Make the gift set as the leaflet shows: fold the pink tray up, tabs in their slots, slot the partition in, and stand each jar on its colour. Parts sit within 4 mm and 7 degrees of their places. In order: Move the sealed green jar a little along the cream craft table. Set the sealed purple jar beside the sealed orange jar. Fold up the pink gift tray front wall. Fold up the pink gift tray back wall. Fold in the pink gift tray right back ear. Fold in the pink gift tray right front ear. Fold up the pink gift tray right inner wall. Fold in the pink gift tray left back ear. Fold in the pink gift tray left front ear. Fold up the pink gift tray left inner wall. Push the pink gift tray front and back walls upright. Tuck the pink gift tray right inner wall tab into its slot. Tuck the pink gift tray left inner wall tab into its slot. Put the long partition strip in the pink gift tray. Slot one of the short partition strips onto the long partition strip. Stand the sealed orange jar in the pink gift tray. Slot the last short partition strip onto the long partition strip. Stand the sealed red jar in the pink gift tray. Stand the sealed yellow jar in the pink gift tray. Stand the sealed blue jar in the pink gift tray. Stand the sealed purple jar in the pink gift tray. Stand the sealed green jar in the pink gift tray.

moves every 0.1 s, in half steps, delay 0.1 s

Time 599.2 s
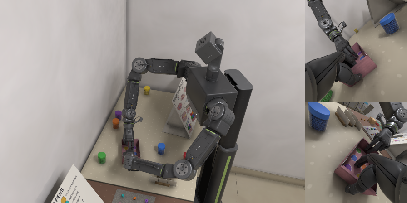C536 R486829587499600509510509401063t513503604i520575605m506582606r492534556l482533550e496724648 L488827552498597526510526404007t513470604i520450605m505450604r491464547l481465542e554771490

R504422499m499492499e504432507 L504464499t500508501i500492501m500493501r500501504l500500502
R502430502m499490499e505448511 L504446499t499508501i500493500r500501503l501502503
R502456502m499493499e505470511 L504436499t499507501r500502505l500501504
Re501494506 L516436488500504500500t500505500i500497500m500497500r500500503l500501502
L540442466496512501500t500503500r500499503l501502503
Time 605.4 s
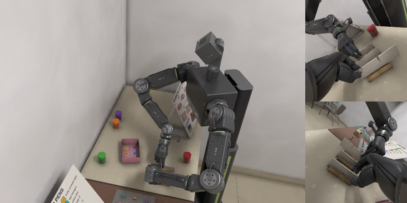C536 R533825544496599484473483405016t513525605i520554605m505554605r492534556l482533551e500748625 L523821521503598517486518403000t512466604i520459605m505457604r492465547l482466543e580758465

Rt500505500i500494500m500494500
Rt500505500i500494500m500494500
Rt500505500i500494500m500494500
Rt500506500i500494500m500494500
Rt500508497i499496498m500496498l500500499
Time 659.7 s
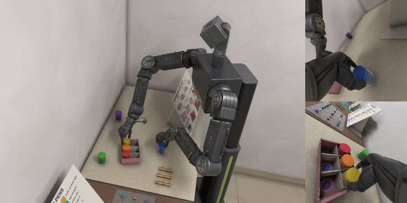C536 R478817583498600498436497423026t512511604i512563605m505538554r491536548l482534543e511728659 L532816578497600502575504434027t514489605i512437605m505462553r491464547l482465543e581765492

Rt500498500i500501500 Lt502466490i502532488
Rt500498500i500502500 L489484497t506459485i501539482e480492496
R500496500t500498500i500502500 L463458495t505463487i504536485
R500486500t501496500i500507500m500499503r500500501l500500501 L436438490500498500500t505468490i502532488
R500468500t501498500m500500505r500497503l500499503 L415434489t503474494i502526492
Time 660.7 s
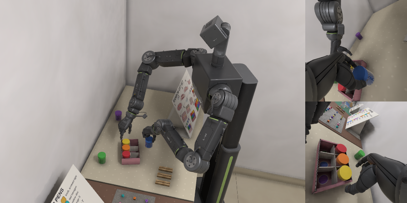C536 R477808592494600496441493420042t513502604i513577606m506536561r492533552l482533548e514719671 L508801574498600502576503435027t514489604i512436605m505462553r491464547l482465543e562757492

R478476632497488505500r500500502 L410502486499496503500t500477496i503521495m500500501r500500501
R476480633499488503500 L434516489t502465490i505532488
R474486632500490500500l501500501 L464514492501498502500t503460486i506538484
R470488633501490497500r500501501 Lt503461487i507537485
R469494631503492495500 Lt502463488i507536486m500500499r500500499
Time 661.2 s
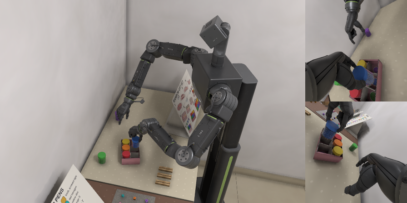C536 R471803620491599493448490415043t512501604i513578606m505537562r492533554l482533550e519707683 L493801572497600502577503436026t514488604i511437605m505462554r492464548l482465543e556755495

R465500632505492494500 Lt501468491i506532489
R465508630506492492500 Lt500474494i504526493
R467524617506490492500 L502500499t499481497i503519496
R473542596506492492500e500558494 Lt499486498i503515497
R483546566505494494500e501560489 Lt499489498i502512498
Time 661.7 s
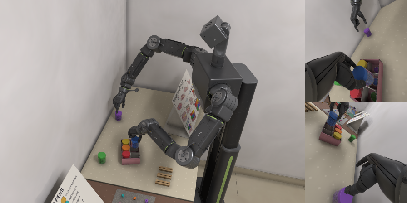C536 R464804644495600495453493412043t512501604i513578606m505537562r492534555l482533550e519705684 L493801572497600502577503436027t513488605i511436605m505462553r492464547l482465543e556755495

R491534538e502550493 Lt500490499i502510499
R499516517 Lt501484498i502515497m500500501
Lt502474495i504524494r500500501
R502500499 Lt503463489i505535487
Lt504463488i505536485
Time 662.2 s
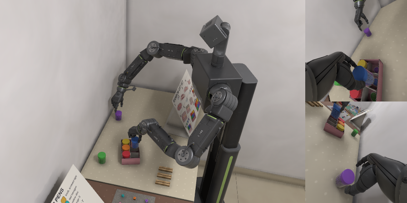C536 R462811654498600496455496411043t512501604i513578606m505537562r492534555l482533550e520713683 L493801572497600502577503436027t512489605i513436606m505462553r492464547l482465543e556755495

Lt504464488i504535486r500500499
Lt504467490i505533488m500500499
Lt503472493i505528491
Lt501479496i504522495
Lt500484497i503516496
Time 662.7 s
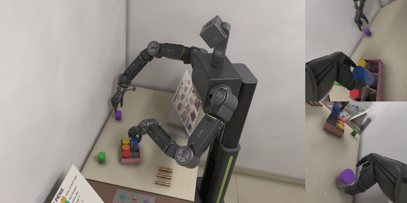C536 R461811654498600497455496411043t512501604i513578606m505537562r492534555l482533550e520713683 L493801572497600502577503436026t513488605i511437605m505462553r492464547l482465543e556755495

R503496497 L503498497t500488498i501513497
Lt500491499i501510498
Lt501486498i502513498
Lt502476495i503522494m500500501r500500501
Lt503463489i504534487l500501501
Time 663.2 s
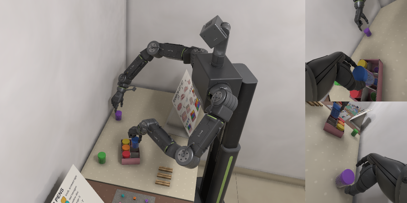C536 R462811653498600497455496411043t512501604i513578606m505537562r492534555l482533550e520713683 L493801572497600502577503436027t512489604i513437605m505462553r492464547l482465543e556755495

Lt505455482i506541480
R501500497 L502500499t505457483r500500499l500500499
R501510496 L502514499t506459485i504540482l500499499
R500524492t500503500i500498500e498532488 L502530499t506464488i505537485m500500499
R501536491t500505500i500496500e502546487 L502540499t505470492i504531490
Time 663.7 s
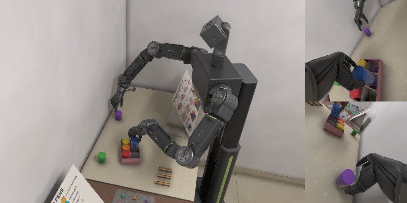C536 R461812653498600497455496411043t512501604i513578606m505537562r492534555l482533550e519714683 L493803572497600502577503436026t512487604i513436605m505462553r492464547l481465543e556755495

R502538493t501518500i501483500m500500498r500500498l500500498e505550488 L502538499t503478495i503524494
R503528497t500503500i500497500m499500500r500500501l500499500e506538492 L502524499t501483497i500518496
Rt500504500i499496500r500500501e505522496 Lt503485498
R502504499t500505499i500491498m500500501r500500501l500500501 Lt506482497i500521495
Rt502525495i503472493m501500498r500501498l500501498 Lt506476495i502525493
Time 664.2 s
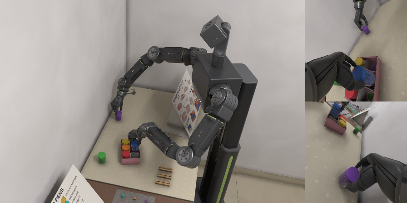C536 R461818652498600497455496411029t513511605i513569606m505537562r492533555l482532550e520721681 L492808572497600502577503436027t511488604i513436605m505462553r492464547l481465543e557757497

Rt504539486i506460483r500500497l501500498 Lt506470492i504530490
Rt505543483i506459481m500500497l501500498 Lt505466490i506534487
Rt505545480i506457479m500500497r500500498l501500498 Lt504465489i506535486
R502496499t505545480r500500498 Lt503466490i506534487
R502488499t504541483i507458481m500500497r500500498l500500498 Lt503469492i505532489
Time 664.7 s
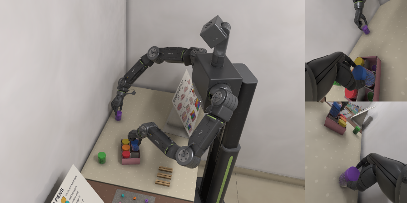C536 R461818652498600497455496411024t513515604i512566605m505537558r492534552l483533547e521722681 L492808572497600502577503436025t513487604i513436605m505462553r492464547l481465543e557757497

R502482499t502533488i505461486r500500498l500500498 Lt503472493i503529490
R503480497t502528491i505465489m500500497r500500498 Lt504475494i502527492
R501484497t501524494i503469492r500500498l500500498 Lt505476495i502525493
R501488497t502521495i505473494m500500498r500501498 Lt504479496i504522495
Rt501519496i504479496m500501498l500501499 Lt503481497i503521495
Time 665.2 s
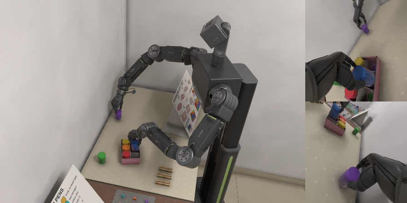C536 R461816652498600497455496411025t512513604i511564605m505537555r492533549l482533544e521719682 L493808572497600502577503436026t513488604i513436605m505462553r492464547l481465543e557757497

Rt501515498i503485498l500501499 Lt502479496i502522494
Rt500513498i501487498r500501499 Lt503474494i503527492
Rt501520496i502481496l500501499 Lt504469492i504531490
Rt502529493i503473492 Lt504466490i505534488
Rt504537488i505465487r499501499 L503502497t504465489i504535486
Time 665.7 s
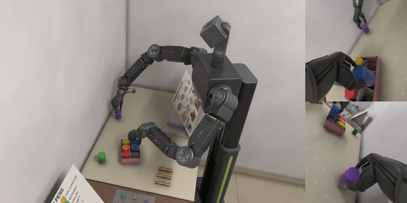C536 R461815652498600497455496411026t512512604i513564605m505538553r492535548l482535543e521719682 L492808572497600502577503436026t512488604i515436606m505462553r492464547l481465543e557757497

Rt504539486i505463484 L505496496t505463487i503538484
Rt505538487i506464486 L505494496t506464489i505536486
Rt504534489i506467488 L505494496t505468491i505533488
Rt503529492i505471491 Lt503472493i504529491
Rt501522495i504478494 L505502496t501478496i504522495r500499500
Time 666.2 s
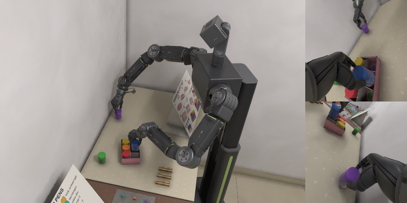C536 R461815652498600497455496411026t513513605i511564605m505538553r491536547l482535543e521719682 L493808572497600502577503436026t515488605i511437605m505462553r492464547l481465543e557757496

Rt500516497i502483497 L503506497t499484498i503516497
Rt501514498i500485497 L503508497t498487498i500513497
L503510497t499488499i500513498
Rt502520496i502481496 Lt501483497i502518496
Rt502529493i503474493 Lt503473494i505529492m500500501r500501500
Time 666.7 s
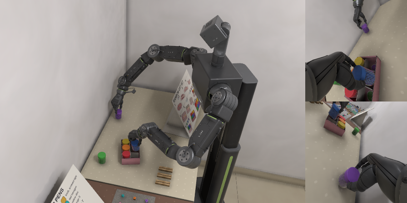C536 R461815653498600497455496411027t512511604i513564605m505538553r491536547l482535543e521719682 L493808571497600502577504436027t512488604i511435605m505462553r492463547l481465543e558757496

Rt504537488i505466487 Lt505461486i507540483
Rt504539486i506464485 Lt505458483i507543479
Rt504537487i506465486 L504504499t506457482i506545477r499500500
Rt503532490i506468489 Lt505460484i506543479m500500499
Rt502528493i505472492 L502496499t505464487i506541483
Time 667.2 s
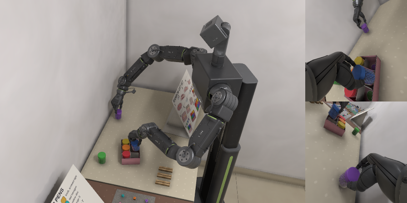C536 R461815652498600497455496411025t513513604i511564605m505538553r491536547l482535543e521719682 L493808571497600502577503436025t512485604i512434605m505462553r491464547l481465543e558757496

Rt501521496i504478495 L500488500t504469490i505538486
Rt500516497i503484497 L499482498t504473492i504534489
Rt500512498i501487498 L499480498t503477495i503530492
Rt501511498i501489498 L501482497t502480496i501526494
Rt502518497i502483497 L502486499t502481497i501522495
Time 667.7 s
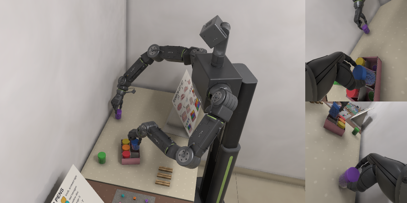C536 R461815652498600497455496411027t512512604i513564605m505538553r491536547l482535543e521719682 L493806571497600502577503436026t514488605i513436605m505462553r491464547l481465543e557756496

Rt503529493i503473492m500500501r500500501l500500501 Lt501484498i502516497
Rt504541485i505462483 Lt500487498i502511498
Rt505542484i506460482 Lt500486498i502513498
Rm500500499r500501499 Lt500478496i502519496
Rt505538486i505463484l500500499 Lt501469492i504528491m500500501
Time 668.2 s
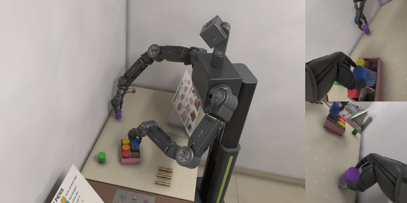C536 R461815652498600497455496411025t512513604i513564605m505538554r491536548l481535544e521719682 L492805571497600502577503436027t514489605i512436606m505462553r491464547l481465543e557756496

Rt504533489i504467488 Lt502463488i505535486
Rt503525494i503475493 L504500499499500503500t502464489i505533487
Rt502518497i502482496 L504500499497500509500t502467490i504532488
Rt501514498i501486498 L504502501494500514500t503469492i502531489m500500499
Rt501512498i501489498 L504502501491500518500t505472493i501528491
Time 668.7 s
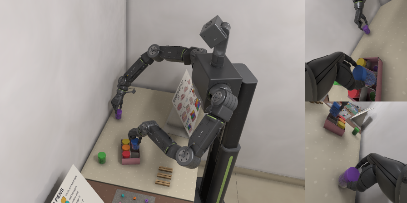C536 R461815652498600497455496411027t513512605i513564605m505538553r491536547l481535543e521719682 L493805571494600501577505436026t511488605i514437606m505462553r491464547l481465543e557756496

Ri501488498 L507502502491500518500t504477496i502523494
Rt501520496i502481496m500500501 L506500500491500518500t502483497i501517496r500499499
Rt503531492i504470491r500499501l501500501 L504500501493500513500t501487498i501513497
Rt505543483i507459481 L504500499495500510500t500489498i501510498
Lt500486498i502513498
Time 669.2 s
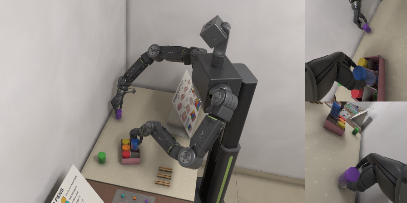C536 R461815652498600497455496411026t513512604i513564606m505538553r491536547l482535543e521719682 L493805572483598494576509436027t514489605i512436605m505462552r491464547l481465543e560759497

Rt504542484i505461482r500500499 Lt501478496i503521495m500500501r500501501l501501501
Rt504537487i506463485m500500499r500501499l500500499 Lt502465490i505532488m500500502
Rt503531491i505469490 Lt503457484i506540482m500500501
Rt502523495i503476494 Lt503458485i506539483
Rt501517497i497482496 Lt502461486i506537484m500500499r500499499l500499499
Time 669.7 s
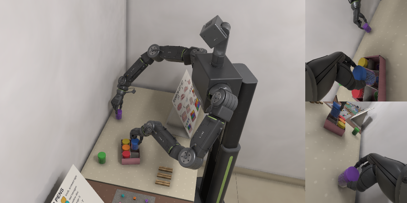C536 R461815652498600497455496411025t511513604i523563606m505538553r492536547l482535543e521719682 L493805572481598494576510436026t514488604i513437605m505462554r491465548l482466544e561759497

Rt507524495i492476493 L502500499t502467490i504533488
Rt508527493i500473492 L502506499t502473493i503527491
Rt505524495i502477494 L502514499t502479496i501521495
Rt502522496i502479495 L503516497t502484498i500517497
Rt500523495 L503516497t502487498i500514497
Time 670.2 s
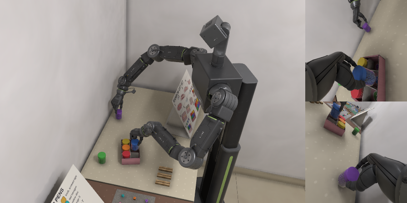C536 R461815652498600497455496411026t516512605i512564605m505538553r492536547l482535543e521719682 L493807572482598494576510436027t512489605i513436605m505462553r491464547l482465543e561759497

L504512499t501489499i500511498
Rt499522495 L502510499t501487499i501512498
Lt501479497i502519496r500500501l500501501
Rt499523495i504478495 Lt502468492i504528491m500500501
Lt503462487i506535486
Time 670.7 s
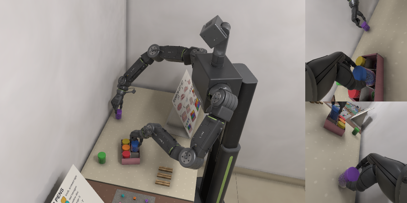C536 R461815652498600497455496411026t514512604i512564605m505538553r492536547l482535543e521719682 L493809572482598494576510436027t513489605i511437605m505462553r491464548l481465543e561760498

Lt502463488i506534487m501500500
Rt501524495i503477494 Lt502467490i506532488m500500499r500500499l501499499
Rt501525494i502476493 Lt501471493i505529491
Rt502527493i502474492 L503510497t500480496i503521495
Rt503529492i503472491 L503530497t500485498i503516497e499502504
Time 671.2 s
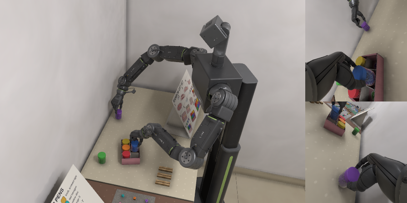C536 R461815652498600497455496411026t512512604i512564605m505538553r492536547l482535543e521719682 L493810572481598494576510436026t513488605i514436606m505462553r491464547l482465543e562760498

Rt502528493i504473492 L503544497t500488498i500513497
Rt502526494i504475493 L501546497t500490499i501510499
R509484481500504500500 L502536499t500495499i500505499
R524460449501510502500t502523495i503477494 Lt500499500i500501500
R539442417501516504500t501522495i502478494 Lt500501500i500499500
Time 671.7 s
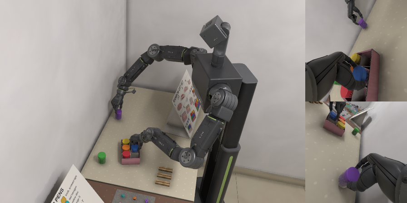C536 R461814651498600497454496411026t513512604i513564606m505538553r492536547l482535543e521718683 L493818572482598494576510436028t512490605i512436606m505462553r492464547l482465542e562762500

R550440392501516504500i502479495 Lt500501500i500499500
R554448383501516502500 Lt500502500i500498500
R554458377500512500500 L503496497t500503500i500498500
R554464377500510500500t502523495i503478494 L501484497t501507500i501493500m500501504r500502502l500501503
R556468376500510500500 L501466497t501506500m500500505r500503503l500501502
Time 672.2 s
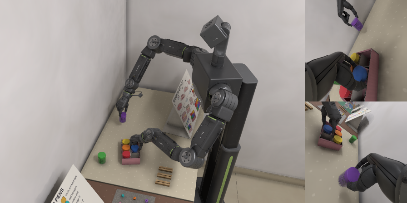C536 R471804629495600498444496417026t512512604i513564606m505538553r492536547l482535543e519705684 L493818571481598494576510436032t512492605i512433606m505462553r492464547l482465543e562762500

R558470375499508498500t502525495i502477494 L487450493501492497500t501505500i500495500m500500505r500501505l501502505
R558474375499508498500t503528493i503474492 L459444483505480494500t500504500i500494500m500500505r500500504l500501503
R555478374499506498500t503529493i503473492e464504438 L424446471506470492500m500501504r500500503l500500503
R555484374497506499500t502527493i503474492e470526444 L398458460507466489500t500501500m500501503l500500502
R553498381497506497500t503528493e478552450 L382470457507466489500m500500502r500500502e437470528
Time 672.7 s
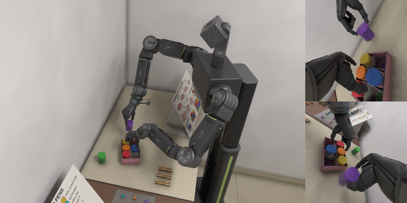C536 R483798602496600498439496421026t512512604i513564605m505538553r492536547l482535543e512700673 L485808568485599494583509445044t513500605i513423606m505463561r492466553l482466548e559760499

R549516393497506497500t502527493e486574456 L375480455508468491500
R538520419t502526494i504475493e494570468 L373486454506468494500r500500502l500500501
R525518452t502525495i504477494 L375496453508468493500
Rt502523495 L384510456508468493500
Ri503478494 L400528462509470495500l500501501
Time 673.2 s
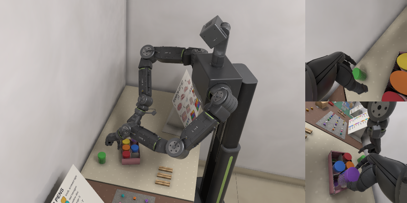C536 R491801584498600497437497423026t513512605i513564605m505538553r492536547l482535543e509712664 L458806559494600498594505466043t513499605i513422606m505463562r492466555l482467550e545753507

Ri502478495 L429534472505476496500
Rt502525494i503477494 L461526483502484499500
Rt502527493i503475493 L485512492
Rt502525494
Rt502528493i502473492
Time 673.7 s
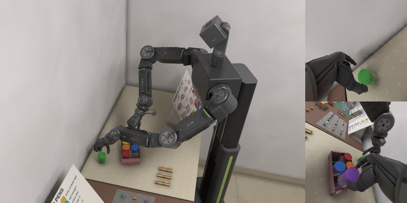C536 R491801584497600497437496423026t513512604i514564606m505538553r492536547l482535543e509713664 L446811554497600500598503480043t513499605i513422606m505463562r492466555l482468550e537749518

hold
R500498500500502500500
Rt502525494i504475493
Rt502523495i504477494
R504502499t501520496i503480495 L504500499
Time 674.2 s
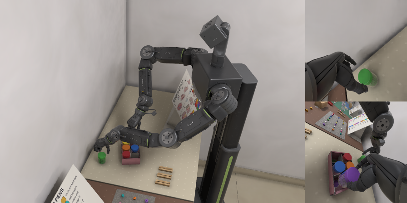C536 R491801584498600497436496423026t513512604i512564605m505538553r492536547l482535543e509713664 L446811554496600500598504480043t513499605i513422606m505463562r492466555l482468550e537749519

R506516500 L504512499
R506532500t501521496i503479495 L503528501t500498500i500501500
R504540501t501523495i503478495 L503538501t500496500i500503500
R504538499t501524494i503477494 L503540501t500483500i500516500m500500498r500500498l501499498
R502526499t502527493i503474492 L504528501t500497500i500503500m500500501r500500501l501500500
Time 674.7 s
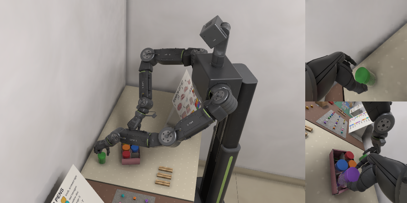C536 R491806584498600497436496423026t512512604i513564605m505538553r492536547l482535543e510717664 L446816554496600500598504480039t513496605i513425606m505463562r492466555l482468550e537749521

Rt502528493 L504514501500498500500t500495500i500504500m500500501r500500501
Ri504473492 Lt500501500i500504499m500500501r500500501
Rt502527493 Lt501480497i502524495m500500498r500500498l500500498
Rt502526494i503475493 Lt500501500i500500499m500500499r500500499l500499500
L502498499t501488498i501510498l500500499
